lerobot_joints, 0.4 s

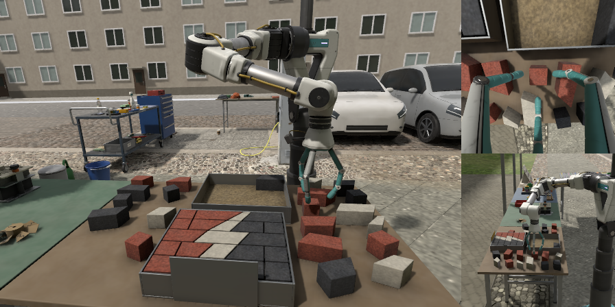R joints 77 57 -100 105 -104 72 106, 437 -233 69, 0 0 -100, -57 82 0, 74, tips 0 -43 200, 37 21 200, -38 22 200. Torso joints 472. Base. Camera 1026 -657 404, -92 26 -28, 28 96 -2
{"j1.pos": 76.5, "j2.pos": 57.2, "j3.pos": -99.7, "j4.pos": 105.0, "j5.pos": -103.7, "j6.pos": 71.9, "j7.pos": 106.1, "grip.pos": 42, "thumb_x.pos": 0.0, "thumb_y.pos": -43.2, "thumb_z.pos": 199.9, "index_x.pos": 37.3, "index_y.pos": 21.3, "index_z.pos": 199.8, "middle_x.pos": -37.8, "middle_y.pos": 21.7, "middle_z.pos": 199.6, "t1.pos": 472.1, "forward.pos": 0.0, "left.pos": 0.0, "turn_left.pos": 0.0}

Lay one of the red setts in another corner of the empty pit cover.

{"j1.pos": 75.1, "j2.pos": 56.4, "j3.pos": -101.4, "j4.pos": 103.3, "j5.pos": -105.0, "j6.pos": 69.1, "j7.pos": 106.0, "grip.pos": 36, "thumb_x.pos": 0.0, "thumb_y.pos": -37.3, "thumb_z.pos": 199.9, "index_x.pos": 31.6, "index_y.pos": 18.0, "index_z.pos": 199.9, "middle_x.pos": -33.8, "middle_y.pos": 19.7, "middle_z.pos": 199.6, "t1.pos": 473.2, "forward.pos": 0.0, "left.pos": 0.2, "turn_left.pos": 0.0}
